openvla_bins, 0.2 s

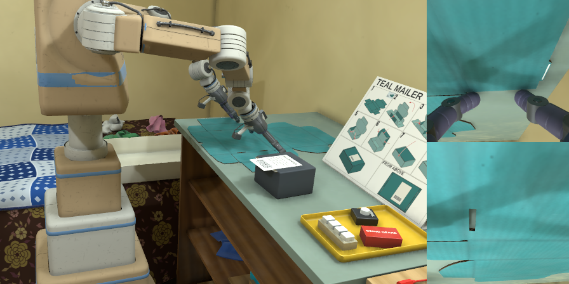R 184 12 1492, 46 65 61, -46 -41 79, 126, tips 0 -102 126, 0 102 129. L 80 -95 1750, 53 70 48, -35 -34 88, 34, tips 0 25 146, 0 -26 147. Base. Camera 1336, 5 -94 -34

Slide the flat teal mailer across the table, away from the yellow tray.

107 125 134 126 131 135 255 128 129 128 128 128 128 106 125 133 126 126 134 70 128 128 128 128 128 128 128 128 128
